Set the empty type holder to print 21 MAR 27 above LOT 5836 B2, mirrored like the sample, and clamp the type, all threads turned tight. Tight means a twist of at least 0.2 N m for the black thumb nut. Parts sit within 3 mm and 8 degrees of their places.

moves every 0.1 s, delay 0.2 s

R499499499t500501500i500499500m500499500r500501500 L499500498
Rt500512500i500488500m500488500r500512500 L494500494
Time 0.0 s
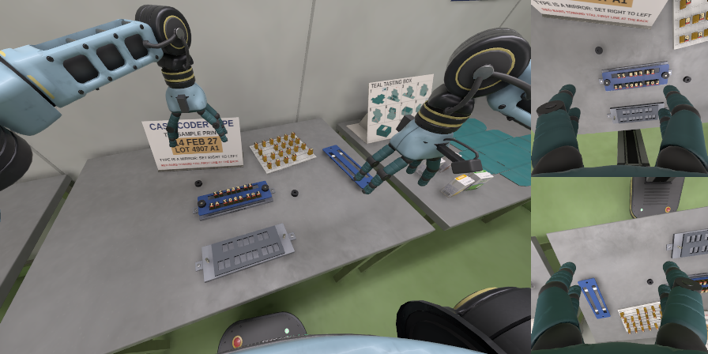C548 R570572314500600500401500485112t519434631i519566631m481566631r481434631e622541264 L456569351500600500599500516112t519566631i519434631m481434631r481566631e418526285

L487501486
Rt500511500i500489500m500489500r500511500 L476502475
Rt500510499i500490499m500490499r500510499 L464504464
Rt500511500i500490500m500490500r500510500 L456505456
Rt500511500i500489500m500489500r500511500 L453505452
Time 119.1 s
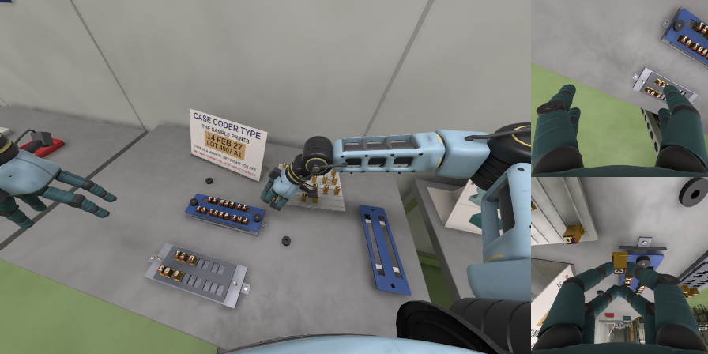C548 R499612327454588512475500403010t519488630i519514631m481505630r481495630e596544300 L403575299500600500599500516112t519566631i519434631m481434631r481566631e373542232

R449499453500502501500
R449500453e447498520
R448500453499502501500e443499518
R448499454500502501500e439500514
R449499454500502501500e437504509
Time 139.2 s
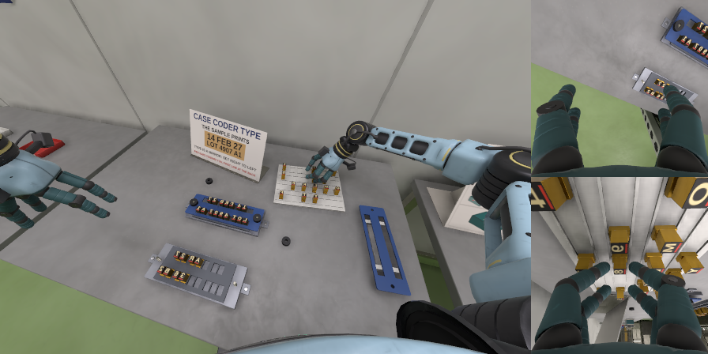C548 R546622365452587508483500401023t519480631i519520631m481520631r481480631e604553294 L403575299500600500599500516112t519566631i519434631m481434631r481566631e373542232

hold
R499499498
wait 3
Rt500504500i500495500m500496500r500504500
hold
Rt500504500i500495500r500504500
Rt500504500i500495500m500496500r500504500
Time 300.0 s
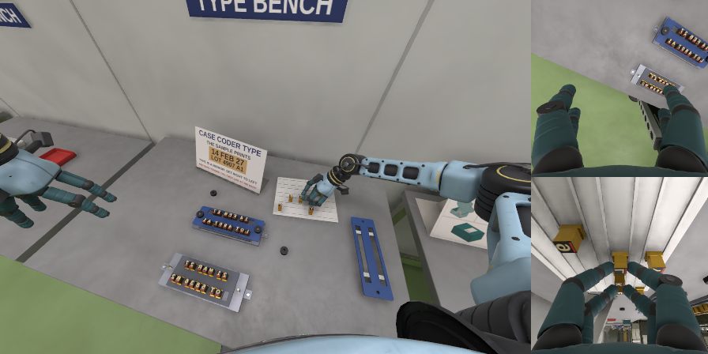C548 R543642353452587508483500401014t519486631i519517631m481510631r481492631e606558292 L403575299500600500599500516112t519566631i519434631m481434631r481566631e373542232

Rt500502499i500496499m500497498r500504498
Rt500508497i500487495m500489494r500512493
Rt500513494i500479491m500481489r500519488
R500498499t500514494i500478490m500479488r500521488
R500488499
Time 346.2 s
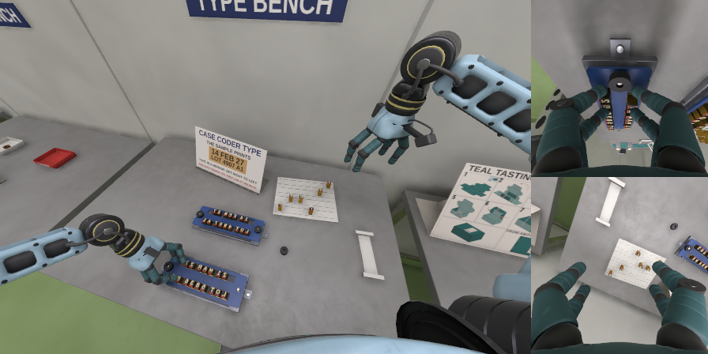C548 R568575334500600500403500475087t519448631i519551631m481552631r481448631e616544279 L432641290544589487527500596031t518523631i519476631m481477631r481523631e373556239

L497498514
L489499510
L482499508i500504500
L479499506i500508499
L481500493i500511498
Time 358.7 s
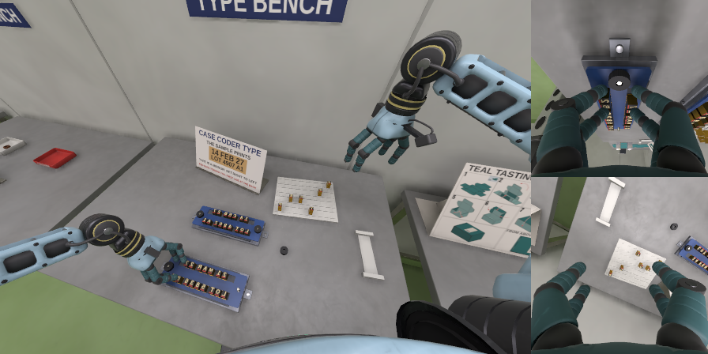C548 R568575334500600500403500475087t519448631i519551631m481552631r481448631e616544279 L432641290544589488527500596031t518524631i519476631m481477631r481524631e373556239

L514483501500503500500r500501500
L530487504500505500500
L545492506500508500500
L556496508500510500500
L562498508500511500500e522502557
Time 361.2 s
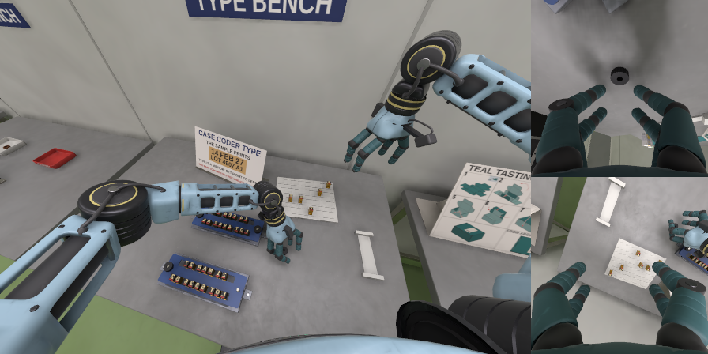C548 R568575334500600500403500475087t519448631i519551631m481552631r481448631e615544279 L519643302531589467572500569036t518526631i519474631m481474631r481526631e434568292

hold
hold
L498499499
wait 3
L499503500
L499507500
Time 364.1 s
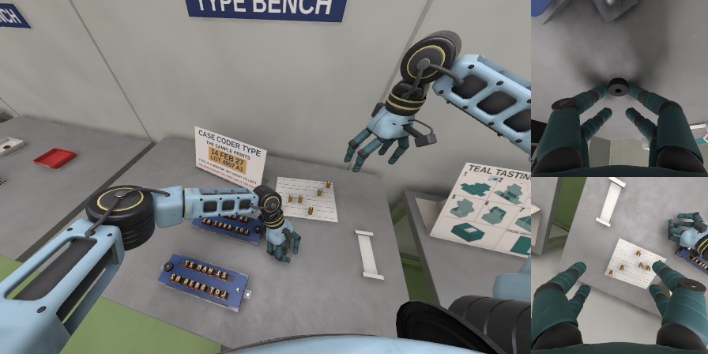C548 R568575334500600500403500475087t519448631i519551631m481552631r481448631e615544279 L518648302531589467572500569023t518518630i519478631m481483630r481515630e435571291

L499496499t500490497i500517495
L499487499
L497475497500499500500t500492498i500515496m500501500r500499500
L492465493500496500500t500495499i500510498m500497502r500503502
L483465485500493500500t500496499i500508498m500495502r500505502
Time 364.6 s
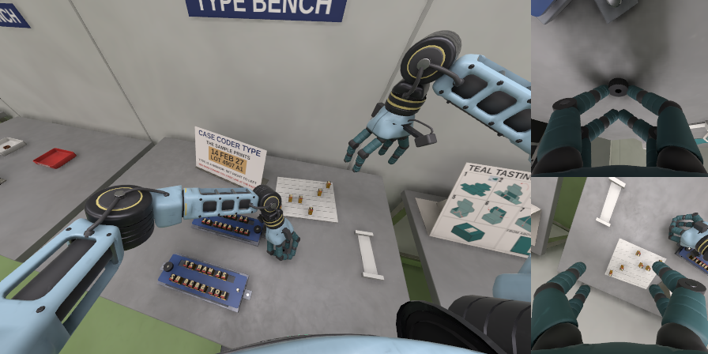C548 R568575334500600500403500475087t519448631i519551631m481552631r481448631e615543279 L518646302532589467572500569021t518517630i519480631m481492627r481505627e434569291

L471473476500488500500t500495498i500509497m500497501r500503501
L462483468500484500500t500494498i500511496m500500499r500501500e449477490
L455492462499481500500t500493498i500512496m500503499r500497499
L452496459499480500500t500491497i500514495m500505498r500495498
L451499458499480500500t500490497i500516494m500506498r500494497
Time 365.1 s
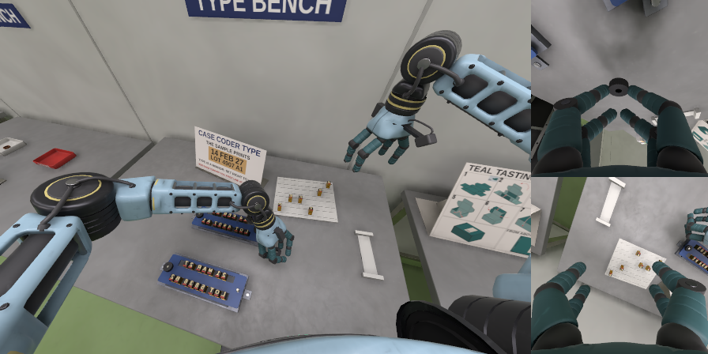C548 R568575334500600500403500475087t519448631i519551631m481552631r481448631e615544279 L508635295536589474560499580021t518517631i519480631m481489628r481509628e416559289

L454500459499481500500i500517494r500495498
L458501463499482500500i500516494
L466502469499485500500m500503499r500497499
L474503477499489500500
L483504484499493500500t500491497i500515495m500502499r500498499
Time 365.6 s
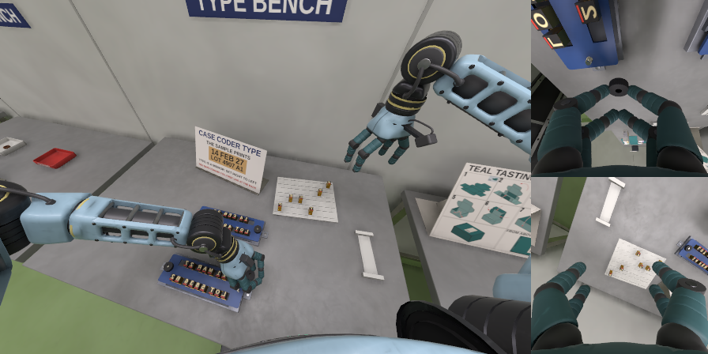C548 R568575334500600500403500475087t519448631i519551631m481552631r481448631e616544279 L489634279542589485536499593021t518517631i519480631m481492627r481505627e395555277

Lt500493498i500512496m500499500r500501500
Lt500496499i500507498m500495502r500505502
Lt500497499i500506498m500494502r500506502
hold
Li500507498r500502501
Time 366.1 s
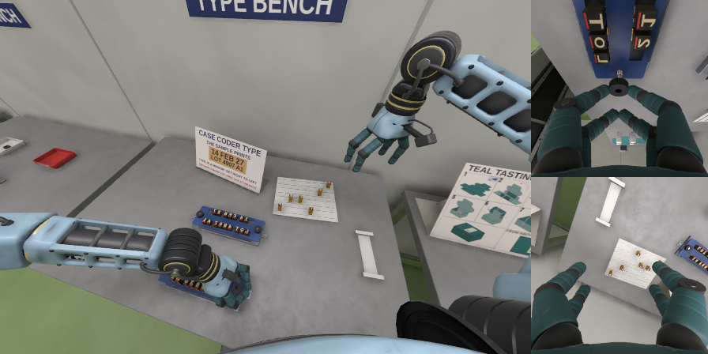C548 R568575334500600500403500475087t519448631i519551631m481552631r481448631e616544279 L484635275544589488528500596022t518517631i519480631m481490628r481508628e391555273

L499500499t500495499i500508498m500500499
L499504499m500501500r500499500
L499508500
L499509500
L499509500
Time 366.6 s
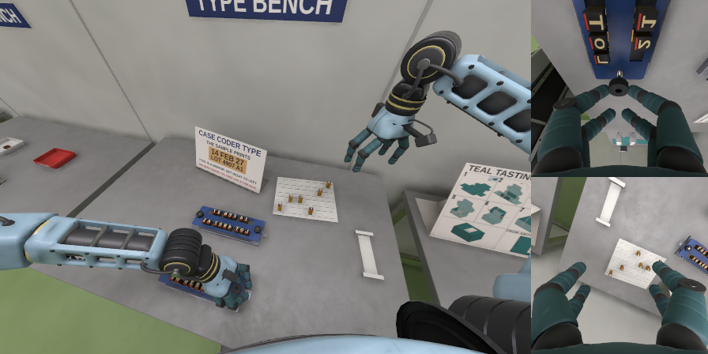C548 R568575334500600500403500475087t519448631i519551631m481552631r481448631e616544279 L484637275544589487528500596022t518518631i519480631m481487629r481511629e391556273

L500507499e503501503
L500507498
L500506499
L499505499t500496499i500507498m500499500r500501500
L499503499
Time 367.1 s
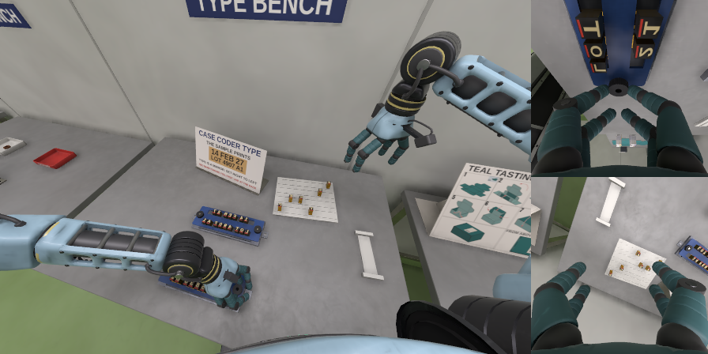C548 R568575334500600500403500475087t519448631i519551631m481552631r481448631e616544279 L484640275544589487528500596022t518518631i519480631m481488629r481510629e391557274

hold
Li500506498m500499500
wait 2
Lt500498499i500503499
Lt500501500i500500501
Lt500502500i500498500m500498500r500502500
Lt500504500i500496500m500496500r500505500
Lt500504500i500495500m500495500r500506500
Li500498500
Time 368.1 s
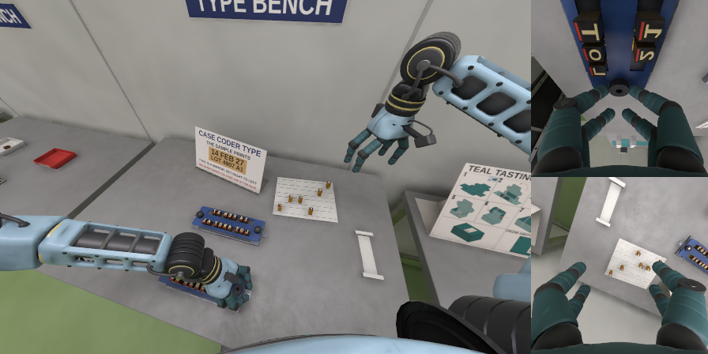C548 R568575334500600500403500475087t519448631i519551631m481552631r481448631e616544279 L484641275544589487528500596026t518520631i519478631m481485629r481513629e392558274

L500500499t500502500m500496501r500506501
Lm500496502r500506502
L504500498m500496502
L511500495r500504501
L514500498
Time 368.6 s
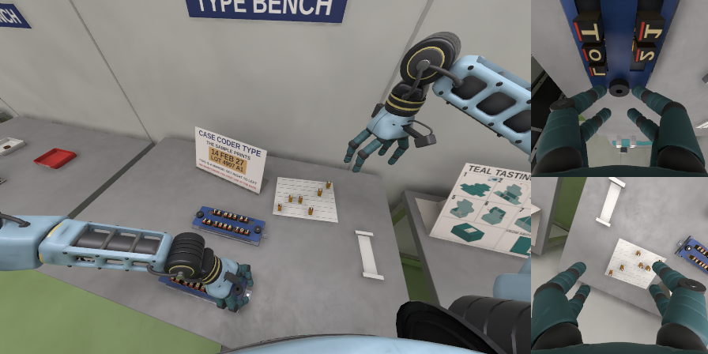C548 R568575334500600500403500475087t519448631i519551631m481552631r481448631e616544279 L484641275544589487528500596032t518524631i519476631m481479631r481521631e392558274

L513500506m500498500
L504500511
L493500510
L484499508
L480500508i500503499
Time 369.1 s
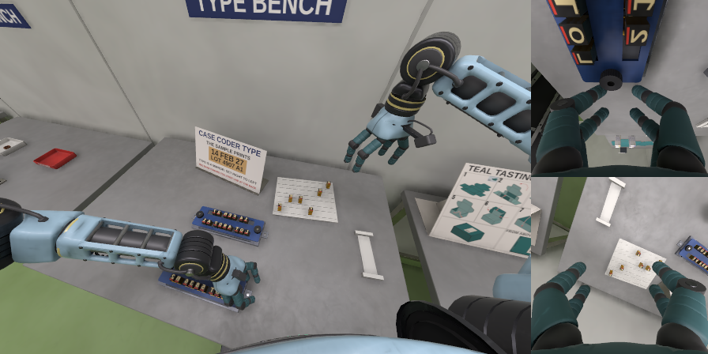C548 R568575334500600500403500475087t519448631i519551631m481552631r481448631e615544279 L488641277544589487528500596034t518524631i519473632m481477631r481523631e395559277

L479500500i500507498
L482500484i500511498e486495486
L491500475i500512498
L504499477i500505499
L514499484i500500501
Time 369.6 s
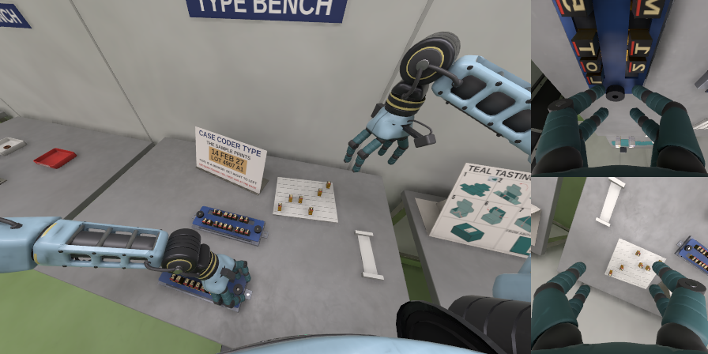C548 R568575335500600500403500475087t519448631i519551631m481552631r481448631e616544279 L481641275544589487528500596031t518524631i519477631m481476631r481523631e390557271

L519500487i500498500
L519500496t500494499
L517500513t500492498
L508500523t500492498i500499500
L496500521t500498499
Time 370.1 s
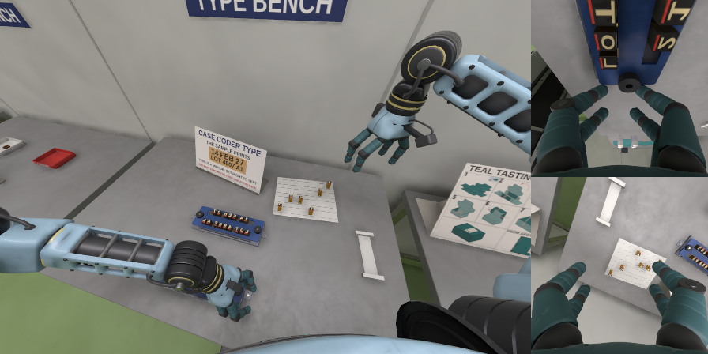C548 R568575334500600500403500475087t519448631i519551631m481552631r481448631e615544279 L487641272543589487528500596031t519524631i519477631m481476631r481523631e394560275

L486500513t500501500
L480499510t500502501
L479500500i500506499e486493487
L482500484i500510499e485496485
L491500475i500511498e491499490
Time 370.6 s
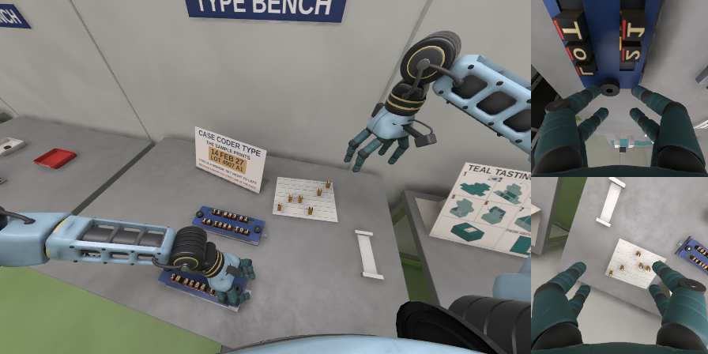C548 R568575335500600500403500475087t519448631i519551631m481552631r481448631e615544279 L483641279544589487528500596038t519523631i519469632m481476631r481523631e391558274

L503500478i500505499
L513500484i500501500
L519500487i500498501
L520500496t499495499
L518500512t499492499i500499500
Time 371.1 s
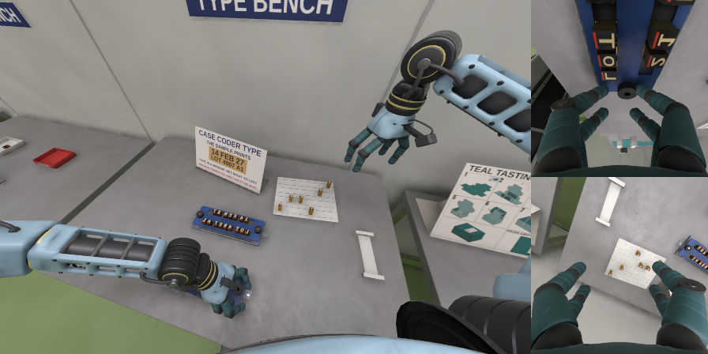C548 R568575334500600500403500475087t519448631i519551631m481552631r481448631e616544278 L484641272544589488528499596036t519530632i519478631m481476631r481523631e391559273

L508500522t500492499
L496499520t500498500
L486499513t500501500
L481500510t500502500
L479500501i500506499e487494487
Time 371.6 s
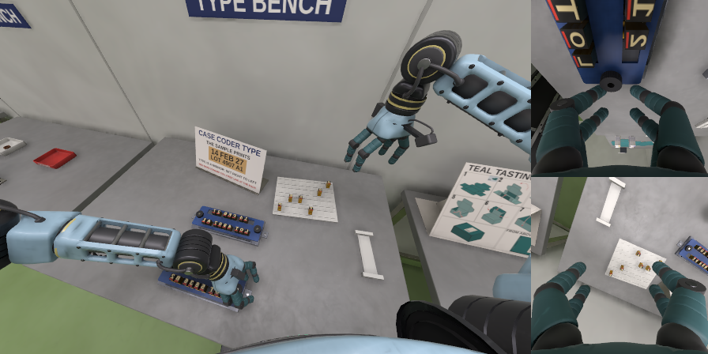C548 R568575334500600500403500475087t519448631i519551631m481552631r481448631e615544279 L487641277544589487528500596033t518522631i519473632m481476631r481523631e394559277

L482500484i500510498e486494486
L491500475i500511498
L503500477i500505499
L513500484i500501500
L519500487i500498501
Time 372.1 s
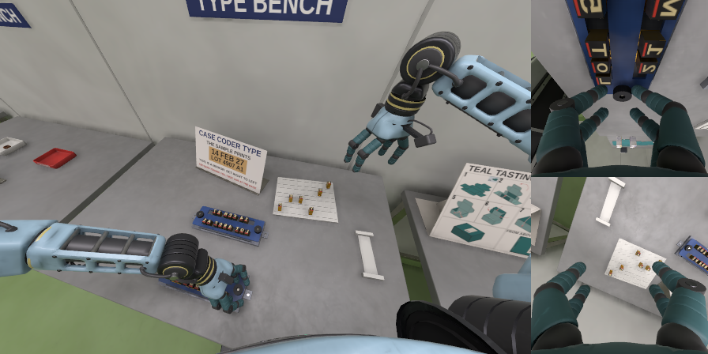C548 R568575334500600500403500475087t519448631i519551631m481552631r481448631e616544279 L481641273544589488528500596031t519525631i519478630m481476631r481523631e390558271

L520500496t500494499
L518500512t500492499
L508500522t500492499
L496500520t500498500
L486500513t500501500
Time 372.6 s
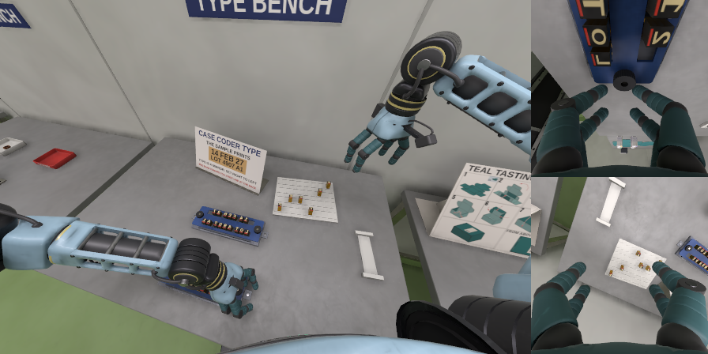C548 R568575334500600500403500475087t519448631i519551631m481552631r481448631e615544279 L488642275543589487528500596030t519522631i519477631m481476631r481523631e395560277

L481499510
L479499501i500506498
L482500484i500510498e486495486
L491500475i500511498
L503500477i500505499
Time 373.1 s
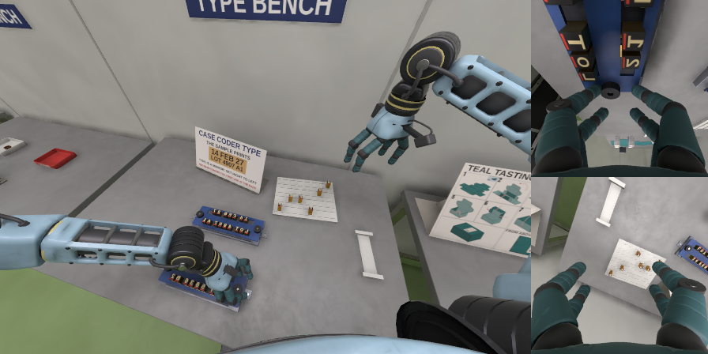C548 R568575335500600500403500475087t519448631i519551631m481552631r481448631e616544279 L482641277544589487528500596034t519523631i519474631m481476631r481523631e390558272

L513500485i500501500
L519500487i500498500
L520500496
L518500512t499492499
L508500522t499492499
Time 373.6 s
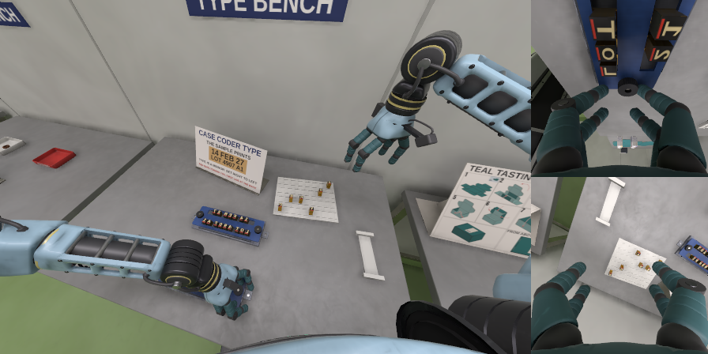C548 R568575334500600500403500475087t519448631i519551631m481552631r481448631e616544278 L486641271544589488528500596035t519528632i519477631m481476631r481523631e393560274

L496500520t500497500
L486499513t500501500
L481499510i500501500
L479500501i500506499e487492488
L482500484i500510499
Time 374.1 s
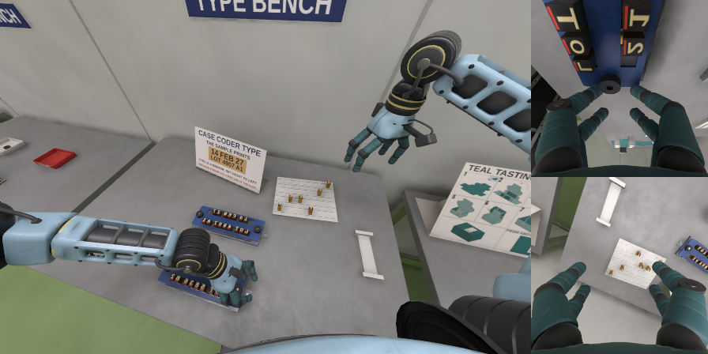C548 R568575335500600500403500475087t519448631i519551631m481552631r481448631e615544279 L485641278544589487528500596038t518523631i519469632m481476631r481523631e392559275

L491500475i500511498
L503500477i500505499
L513500484i500501500
L519500487i500498500
L520500496t500494499
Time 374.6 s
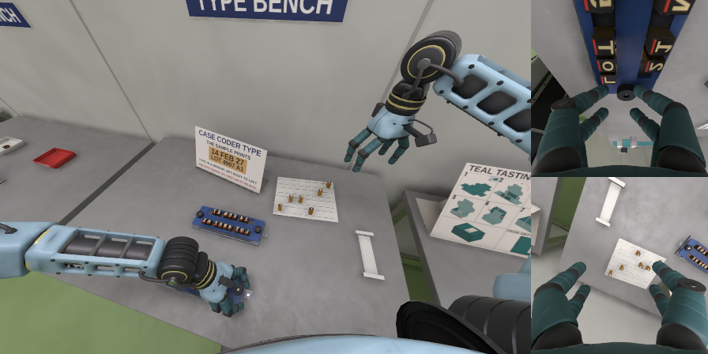C548 R568575334500600500403500475087t519448631i519551631m481552631r481448631e616544279 L482641272544589488528499596034t519528632i519478631m481476631r481523631e390558271

L517500512t500492499
L508500522t500492499
L496500520t500498500
L486499514t500501500e493493494
L481499510i500501500e490491491
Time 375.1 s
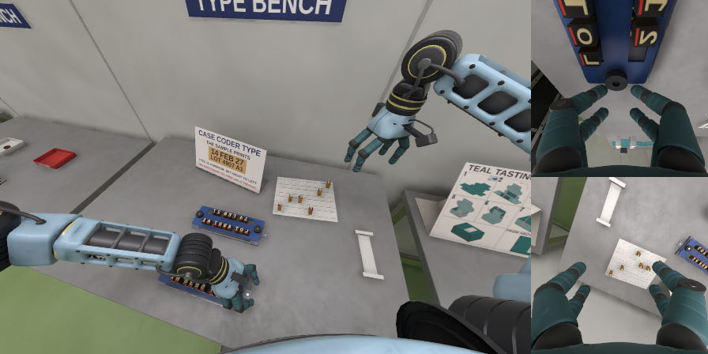C548 R568575334500600500403500475087t519448631i519551631m481552631r481448631e615544279 L487641277543589487528500596030t519521631i519475631m481476631r481523631e394560277

L480500501i500506499
L482500484i500510499
L491500475i500511499
L503500477i500505499
L513500484i500501500
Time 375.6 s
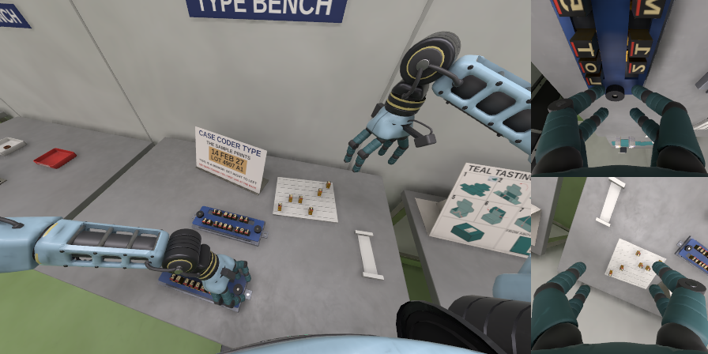C548 R568575335500600500403500475087t519448631i519551631m481552631r481448631e616544279 L481642275544589487528500596031t519523631i519476631m481476631r481523631e389558271

L519500487i500498500
L519500492
L515500502t499492499
L508499509t499492499
L503499509
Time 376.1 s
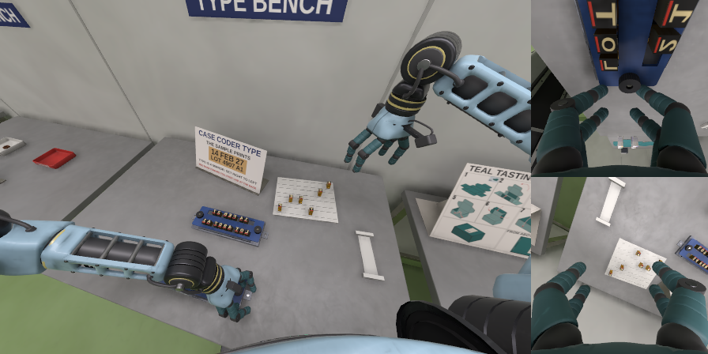C548 R568575334500600500403500475087t519448631i519551631m481552631r481448631e615544278 L487642271543589487528500596033t519525631i519477631m481476631r481523631e393561275

Lt501500500
L500500501t500502500
hold
Lt500501500
hold
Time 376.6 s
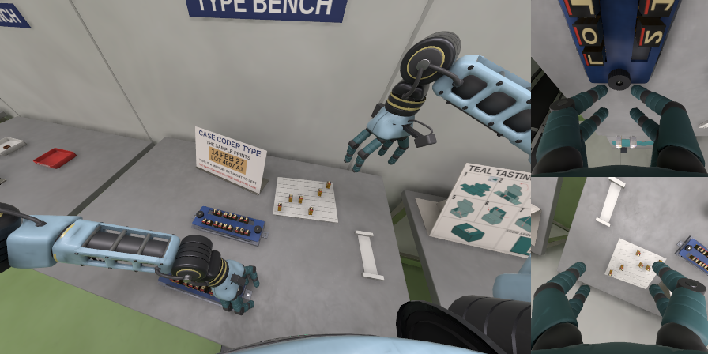C548 R568575334500600500403500475087t519448631i519551631m481552631r481448631e616544279 L488642274544589487528500596031t518523631i519476631m481476631r481523631e394561276

hold
L501499506
L501499513e505495505
L496499513
L488500509
L482500507
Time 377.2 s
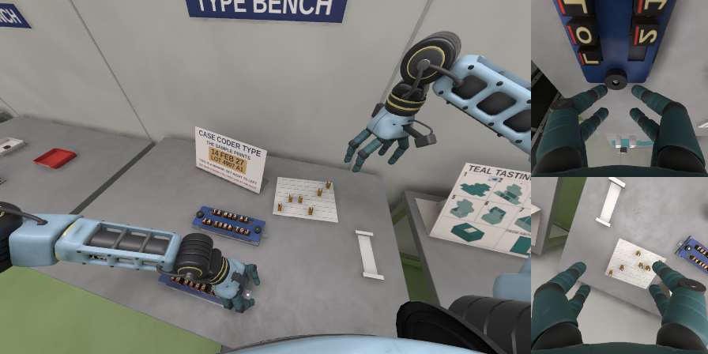C548 R568575334500600500403500475087t519448631i519551631m481552631r481448631e616544279 L488642276544589487528500596031t519523631i519476631m481476631r481523631e395560277

L479500506i500505499
L479500493i500509499
L484500478i500511498
L497500475i500510498
L509500481i500502499
